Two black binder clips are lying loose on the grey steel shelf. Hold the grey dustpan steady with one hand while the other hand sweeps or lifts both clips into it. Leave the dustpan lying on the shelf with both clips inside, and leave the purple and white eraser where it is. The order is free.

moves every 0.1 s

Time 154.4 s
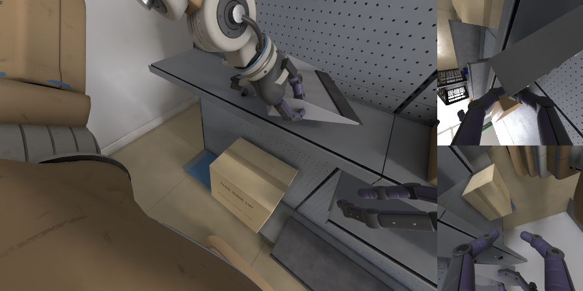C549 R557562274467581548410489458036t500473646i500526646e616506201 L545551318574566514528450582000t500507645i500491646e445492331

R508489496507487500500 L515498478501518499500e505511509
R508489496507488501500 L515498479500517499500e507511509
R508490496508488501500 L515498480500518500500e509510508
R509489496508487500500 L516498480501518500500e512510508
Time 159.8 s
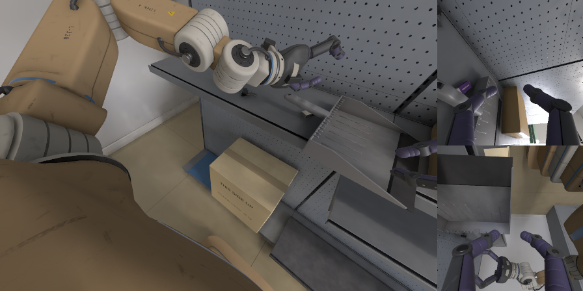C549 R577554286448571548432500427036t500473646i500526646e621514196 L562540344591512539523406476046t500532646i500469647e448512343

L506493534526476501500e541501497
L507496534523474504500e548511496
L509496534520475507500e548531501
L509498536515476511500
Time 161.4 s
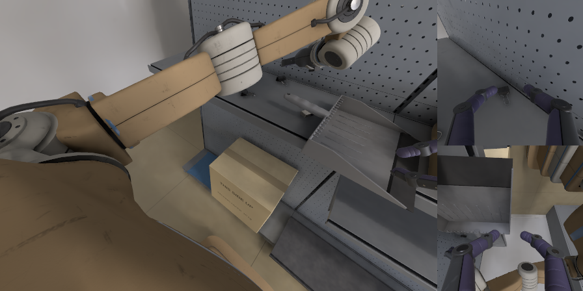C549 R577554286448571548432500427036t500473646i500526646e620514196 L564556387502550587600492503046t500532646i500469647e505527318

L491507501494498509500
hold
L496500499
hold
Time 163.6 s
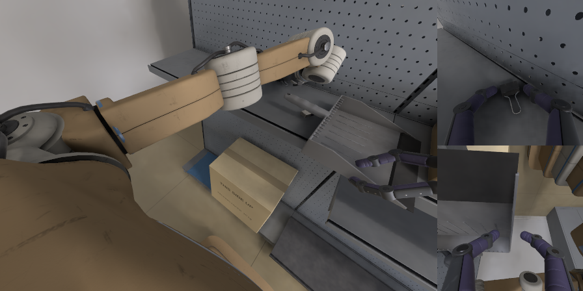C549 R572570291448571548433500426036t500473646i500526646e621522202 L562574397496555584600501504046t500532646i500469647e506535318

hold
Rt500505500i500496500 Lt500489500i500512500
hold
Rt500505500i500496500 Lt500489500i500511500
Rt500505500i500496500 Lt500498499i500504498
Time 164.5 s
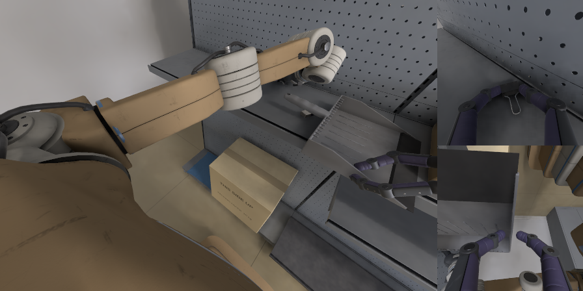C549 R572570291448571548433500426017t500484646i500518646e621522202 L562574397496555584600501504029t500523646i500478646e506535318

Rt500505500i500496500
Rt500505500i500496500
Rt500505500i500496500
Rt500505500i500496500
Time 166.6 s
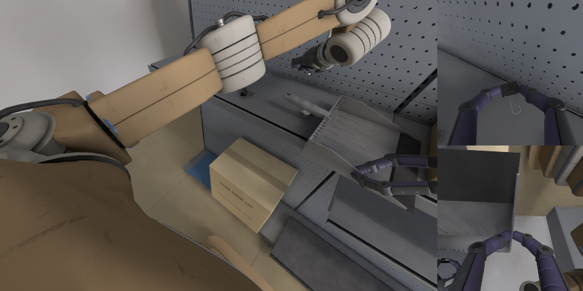C549 R572570291448571548433500426000t500495646i500510646e621522202 L572555380517554582598500480029t500523646i500478646e505526318

L521497452499525500500
L524500451499525501500
L524500451499524501500
L525500450499525500500
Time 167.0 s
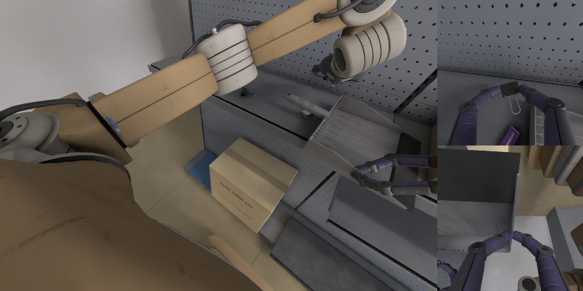C549 R572570291448571548433500426000t500495646i500510646e621522202 L583555360544554572585500448029t500523646i500478646e503529322

L525500451499525500500e498512505
L525500451499526500500e498512505
L525500452499525500500e499510503
L524503454499525500500
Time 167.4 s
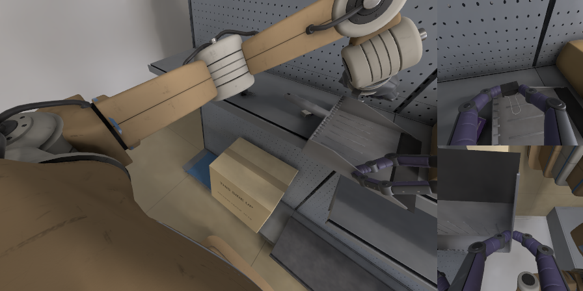C549 R572570291448571548433500426000t500495646i500510646e621522202 L595555340566555552562500422029t500523646i500478646e502534323

L522508459499524500500
L517518468500523500500e492514511
L511525478500520499500e486510515
L507530484499518499500e484507516
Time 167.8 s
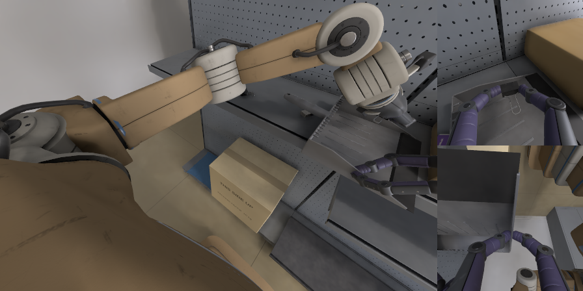C549 R572570291448571548433500426000t500495646i500510646e621522202 L602563327578555531537501407029t500523646i500478646e500537326

L505529488499515499500e486505514
L502525493499510500500e491505509
L500518497e495502506
L498509499500502500500e498501501
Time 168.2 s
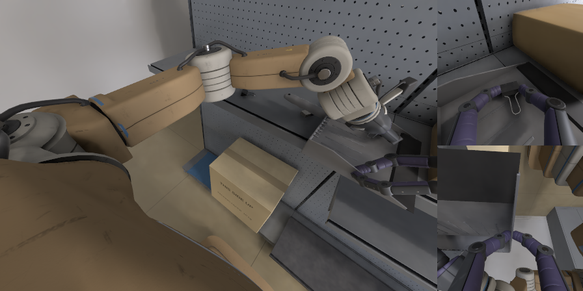C549 R572570291448571548433500426000t500495646i500510646e621522202 L604572324581555521526500403029t500523646i500478646e496538330

Le499499500
hold
hold
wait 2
L499498500
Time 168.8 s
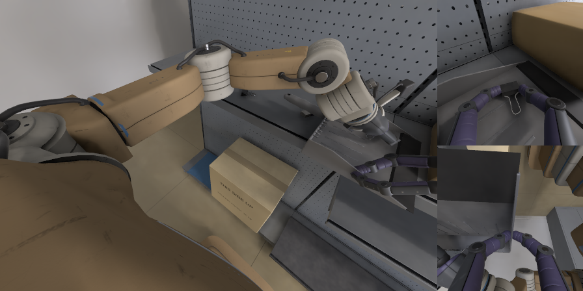C549 R572570291448571548433500426000t500495646i500510646e621522202 L604573324581555521525500403029t500523646i500478646e495538330

L500498501
hold
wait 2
Lt500495499i500506499
Lt500501500i500501500
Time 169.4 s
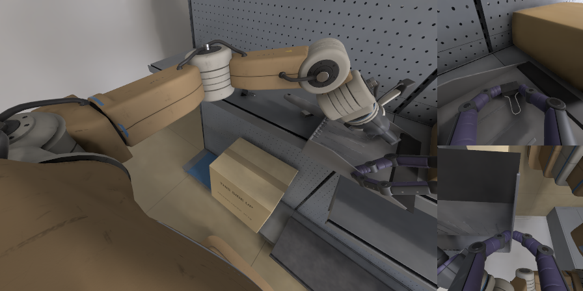C549 R572570291448571548433500426000t500495646i500510646e621522202 L604573325581555521525500403029t500523646i500478646e496538330

Lt500502500i500498500
Lt500504500i500496500
hold
hold
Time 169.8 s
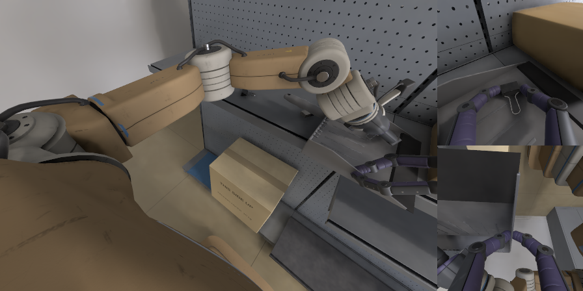C549 R572570291448571548433500426000t500495646i500510646e621522202 L604573325581555521525500403036t500527646i500474647e496538330

Lt500501500
Lt500501500
L497492499498498500500t500504500i500496500
L494480498494495500500
L488467499489490500500
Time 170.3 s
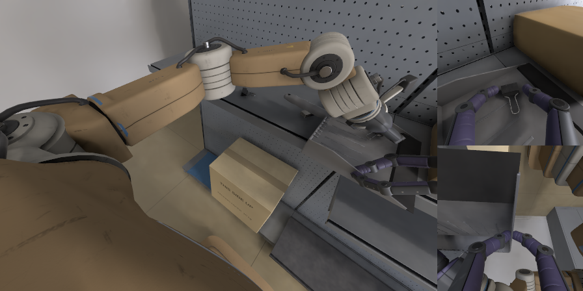C549 R572570291448571548433500426000t500495646i500510646e621522202 L604570324580555521528497404043t500530646i500471647e496536330

L480460503484486500500
L474462509480482500500
L469470515476479500500
Rt500507497i500487494 L465479519475478500500e486478507
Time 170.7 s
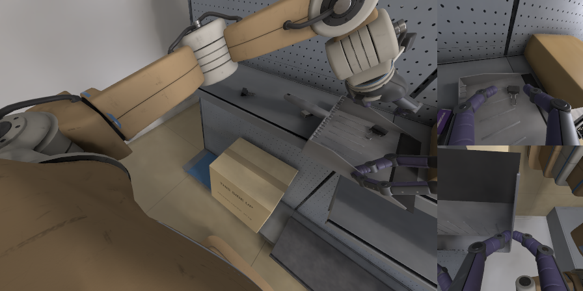C549 R572570291448571548433500426000t500495646i500510646e621522202 L594555328575561524549472418045t500531646i500470647e494528330

L463484522475478500500e478472510
L461486524475478500500e474471511
L460488524474478501500e472475510
L461489524474478501500e470477509
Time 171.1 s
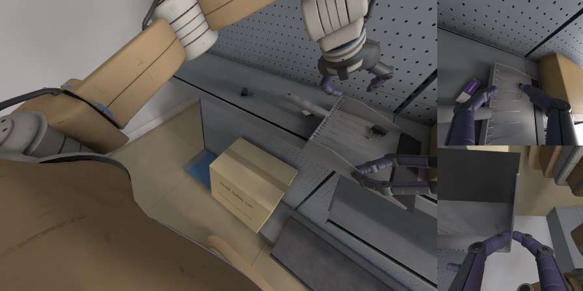C549 R572570291448571548433500426000t500495646i500509646e621522202 L579550337568570523570448451045t500531646i500469647e484517335

L461492524474478500500e470479508
L461494523475478500500e469484508
L461497524475478500500e469487507
L461499524475478500500e470489506
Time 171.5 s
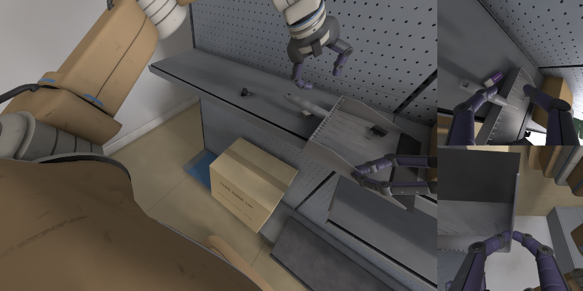C549 R572570291448571548433500426000t500495646i500509646e621522202 L563548347562577516578438497045t500531646i500469647e470510339

L461502524475478501500e470491504
L461504524475478500500e471494504
L461506524475479500500e471496503
L461507524474478500500e474501504
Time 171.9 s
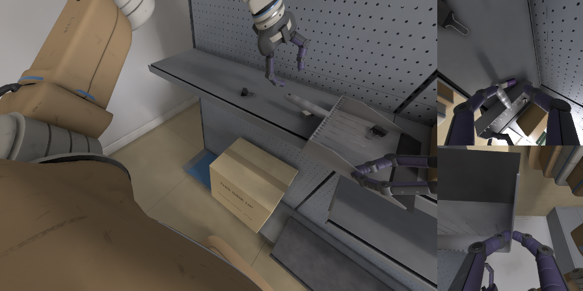C549 R572570291448571548433500426000t500495646i500509646e622522202 L547550357558581507572445543045t500531646i500469647e456507341

L461508524475478500500e478506505
L461508523475479500500e480507504
L461508523475479500500e482505502
L461507524475478500500e485504501
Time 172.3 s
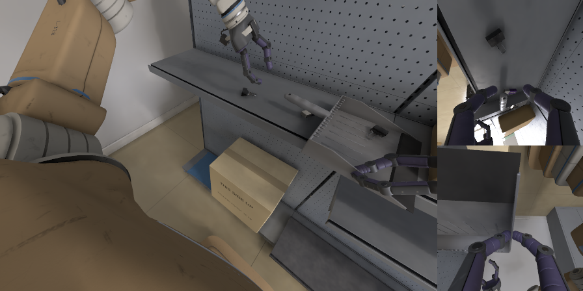C549 R572570291448571548433500426000t500495646i500509646e622522202 L532554367558581495552467579045t500531646i500469647e445510342

L461508524475478501500e489504501
L466507520478481501500e495503501
L474505515483485500500e498502501
L483503509489490500500
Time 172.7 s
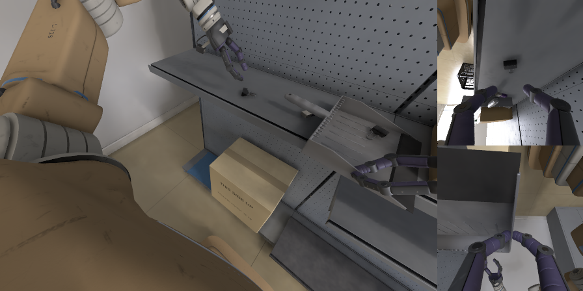C549 R572570291448571548433500426000t500495646i500509646e622522202 L518557376561578486528496596045t500531646i500469647e441511342

L492501503
L498499499
hold
hold
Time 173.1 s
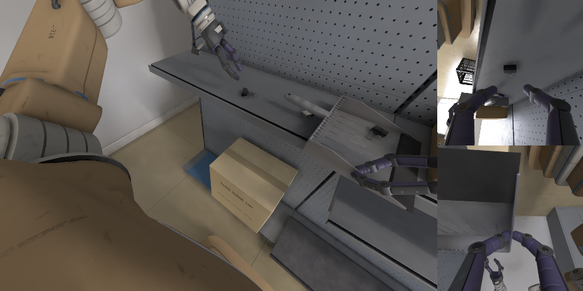C549 R572570291448571548433500426000t500495646i500509646e622522202 L516558378561577485524500597045t500531646i500469647e440511343

hold
hold
L501499497
L502499496
hold
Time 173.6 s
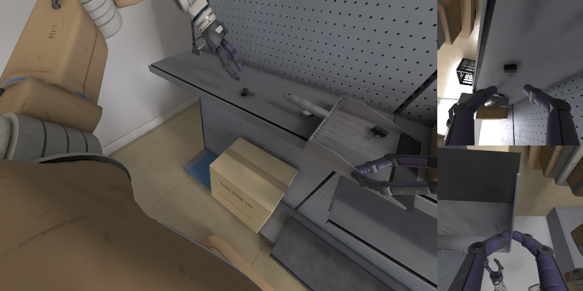C549 R572570291448571548433500426000t500495646i500509646e622522202 L516558377561578485524500597045t500531646i500469647e440511343

hold
hold
L503509498
L507520497
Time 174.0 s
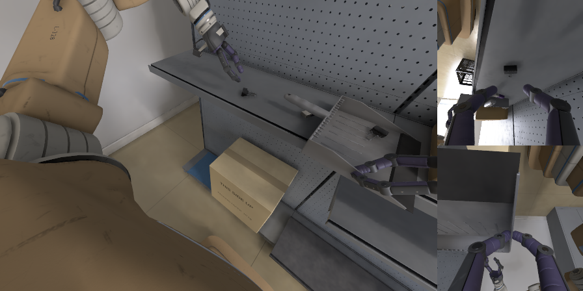C549 R572570291448571548433500426000t500495646i500509646e622522202 L517561377561578485524500597045t500531646i500469647e440512343

L510528497
L510528497
L509525497
L507518497
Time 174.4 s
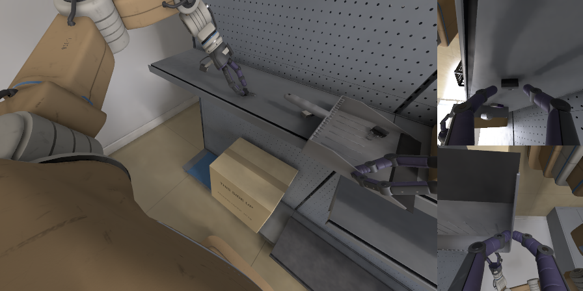C549 R572570291448571548433500426000t500495646i500509646e622522202 L521572377561578485524500597045t500531646i500469647e440519345

L504509497
hold
hold
Lt500494500i500506500
Lt500488500i500512500
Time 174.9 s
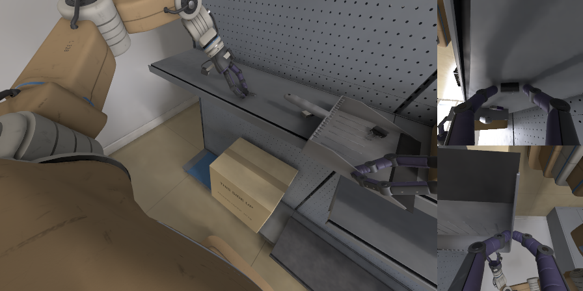C549 R572570291448571548433500426000t500495646i500509646e622522202 L522574376561578485524500597040t500528646i500472647e440521346

Lt500498500i500503500
Lt500495499i500508498
Lt500492497i500512496
Lt500491498i500512497
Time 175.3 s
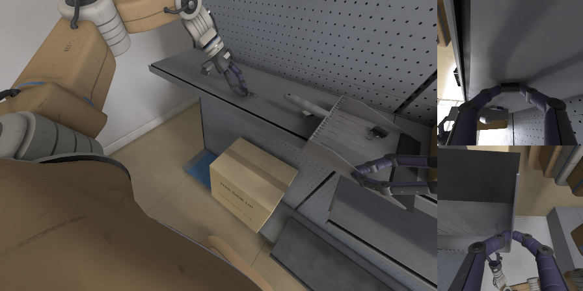C549 R572570291448571548433500426000t500495646i500509646e622522202 L522574376561578485524500597028t500523646i500478646e440521346

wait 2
Lt500493498
Li500511497
hold
L500497497t500492498
L503487494
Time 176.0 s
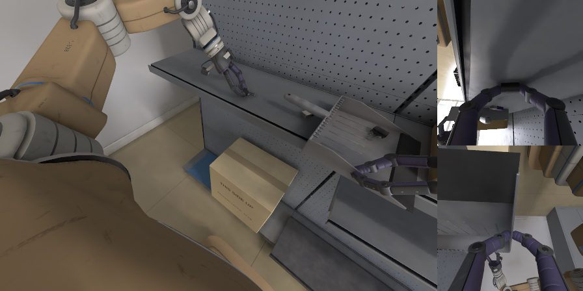C549 R572570291448571548433500426000t500495646i500509646e622522202 L522574376561578485524500597027t500523646i500479646e440521346

L506474491i500512496
L511459487500501500500
L514453482500502501500t500492497
L522455474500503501500
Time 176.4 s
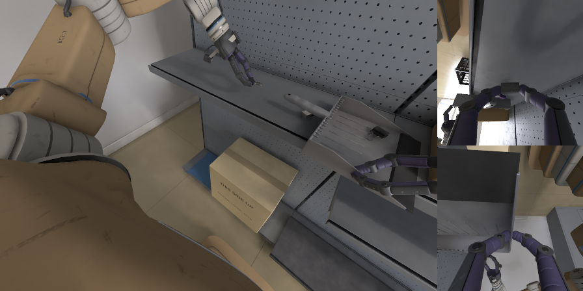C549 R572570291448571548433500426000t500495646i500509646e622522202 L526560372561578484525500597027t500522646i500479646e444513343

L529464467500504500500e523478491
L534479462500506500500
L536490459500507500500
L538497458500507500500
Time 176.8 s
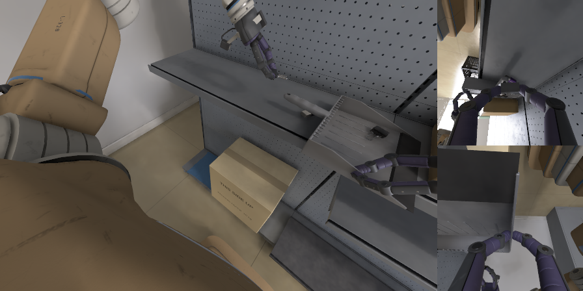C549 R572570291448571548433500426000t500495646i500509646e622522202 L539550358559578480533500595027t500522646i500479646e452507341

L538499456499507499500
L538499456499507499500
L538498457500507499500
L538498457500507500500
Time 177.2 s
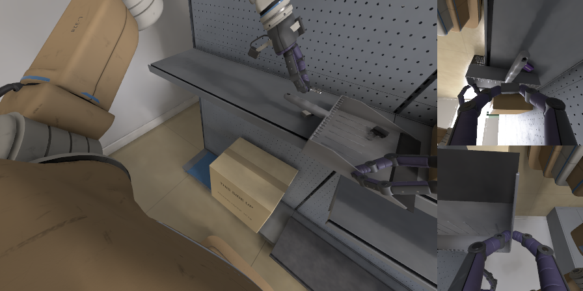C549 R572570291448571548433500426000t500495646i500509646e622522202 L555550340557578474542500591027t500522646i500479646e464507339

L538499457500507500500
L537500458500507499500
L536503459500506499500
L530511466500506499500
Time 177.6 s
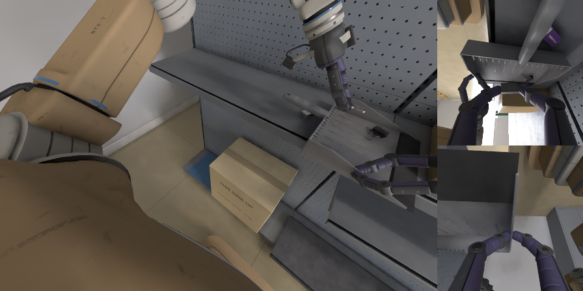C549 R572570291448571548433500426000t500495646i500509646e621522202 L571550323554578468551500586027t500522646i500479646e479506333

L523519473500506499500
L515526481500505499500
L510530487500505500500
L507532491500504500500
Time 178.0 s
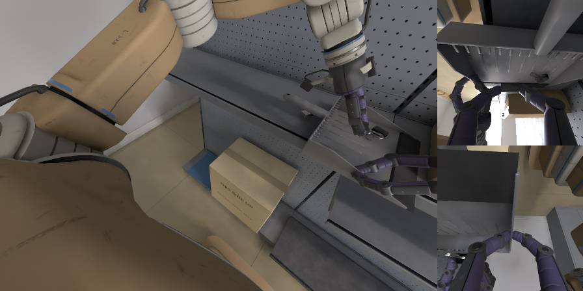C549 R572570291448571548433500426000t500495646i500509646e621522202 L579561314551578464557500582027t500522646i500479646e487512330

L506530492500504499500
L503524494
L500516497
L498508499500500500500
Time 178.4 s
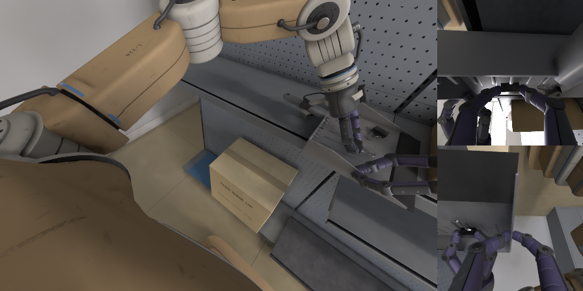C549 R572570291448571548433500426000t500495646i500509646e621522202 L581571312550578462560500580027t500522646i500479646e489518332

hold
hold
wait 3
L497498501
hold
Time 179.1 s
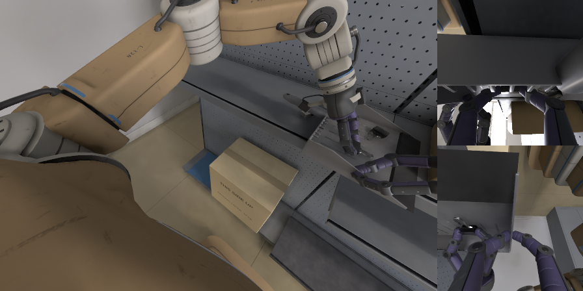C549 R572570291448571548433500426000t500495646i500509646e621522202 L581572312550578462560500580027t500522646i500479646e489519332

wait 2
Lt500495499i500508498
Lt500499500i500501500
Lt500502500i500498500
Lt500504500i500496500
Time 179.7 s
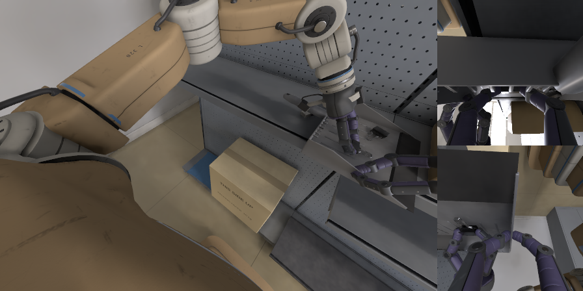C549 R572570291448571548433500426000t500495646i500509646e621522202 L581572312550578462560500580030t500523646i500477647e489519332

Li500496500
Lt500503500
hold
hold
Rt500505498i500493497 L498496499t500499500i500501500
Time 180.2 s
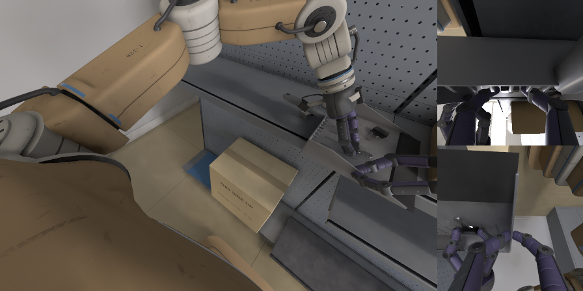C549 R572570291448571548433500426000t500495646i500509646e621522202 L581572312550578462560500580037t500527646i500474647e489519332

Rt500501500i500499500 L497490500501501499500i500501500
Rt500498500i500502500 L495481501502502498500
Rt500496500i500504500 L492472501503502496500
R500495498t500499499i500500499 L488467499504503494500e484482503
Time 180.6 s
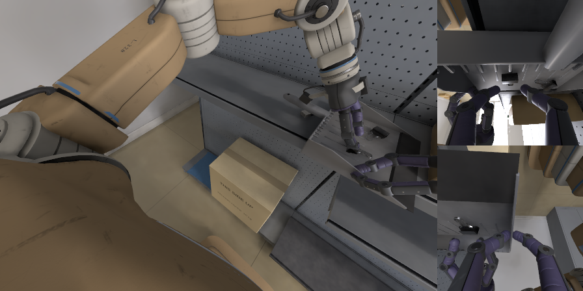C549 R572570291448571548433500426003t500493646i500512646e621522202 L579565313552577463562496578035t500526646i500475647e486515332

R503486496t500498500i500502500 L481470495507506491500i500499500
R506475490t500486500i500512500 L474475492510509488500
R508466481t500485500i500510500e500483481 L468482488512510486500
R508463471i500509500e500482473 L465488485512511485500
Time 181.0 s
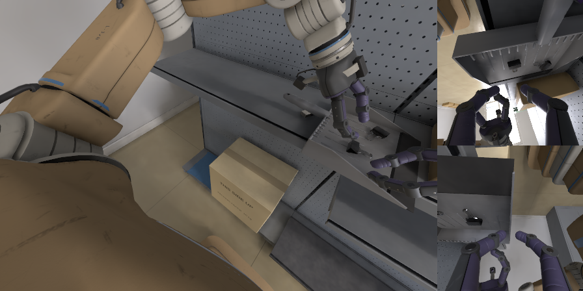C549 R575561287448571548432500426021t500482646i500519646e621518197 L570555310560573467567476570036t500526646i500474647e472511338

R504468462 L467495483512511485500
R501475459t500498500 L472501483511510487500
R499482466 L481505486508508491500
R499488476 L489506490505506494500
